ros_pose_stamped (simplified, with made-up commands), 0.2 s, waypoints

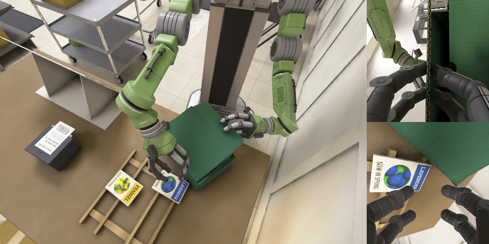R 726 -102 886, 37 46 -81, -19 89 42, 35, tips 19 -25 147, 18 25 147, -18 25 146, -18 -25 147. L 527 23 883, 38 -91 18, 15 -13 -98, 0, tips 19 6 146, 18 -7 146, -18 -7 146, -18 6 146. Base. Camera 902 -30 1460, -53 -13 -84, -24 97 0
right_pose: {position: {x: 0.7264, y: -0.1020, z: 0.8856}, orientation: {x: -0.049, y: 0.949, z: 0.231, w: 0.207}}
right_gripper: {position: 0.0346}
right_thumb: {thumb_x: 0.0185, thumb_y: -0.0252, thumb_z: 0.1466}
right_index: {index_x: 0.0184, index_y: 0.0254, index_z: 0.1468}
right_middle: {middle_x: -0.0184, middle_y: 0.0253, middle_z: 0.1465}
right_ring: {ring_x: -0.0184, ring_y: -0.0250, ring_z: 0.1466}
left_pose: {position: {x: 0.5274, y: 0.0232, z: 0.8831}, orientation: {x: -0.098, y: 0.634, z: -0.744, w: 0.187}}
left_gripper: {position: 0.0000}
left_thumb: {thumb_x: 0.0186, thumb_y: 0.0063, thumb_z: 0.1460}
left_index: {index_x: 0.0184, index_y: -0.0069, index_z: 0.1459}
left_middle: {middle_x: -0.0184, middle_y: -0.0072, middle_z: 0.1461}
left_ring: {ring_x: -0.0184, ring_y: 0.0060, ring_z: 0.1460}
base: {forward: 0.0000, left: 0.0000, turn_left: 0.000}

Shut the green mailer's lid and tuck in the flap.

right_pose: {position: {x: 0.7265, y: -0.1018, z: 0.8856}, orientation: {x: -0.049, y: 0.949, z: 0.231, w: 0.207}}
right_gripper: {position: 0.0344}
right_thumb: {thumb_x: 0.0185, thumb_y: -0.0251, thumb_z: 0.1468}
right_index: {index_x: 0.0184, index_y: 0.0253, index_z: 0.1470}
right_middle: {middle_x: -0.0184, middle_y: 0.0253, middle_z: 0.1470}
right_ring: {ring_x: -0.0184, ring_y: -0.0255, ring_z: 0.1469}
left_pose: {position: {x: 0.5270, y: 0.0236, z: 0.8824}, orientation: {x: -0.099, y: 0.634, z: -0.744, w: 0.186}}
left_thumb: {thumb_x: 0.0186, thumb_y: -0.0087, thumb_z: 0.1385}
left_index: {index_x: 0.0184, index_y: 0.0143, index_z: 0.1345}
left_middle: {middle_x: -0.0184, middle_y: 0.0150, middle_z: 0.1337}
left_ring: {ring_x: -0.0184, ring_y: -0.0150, ring_z: 0.1345}
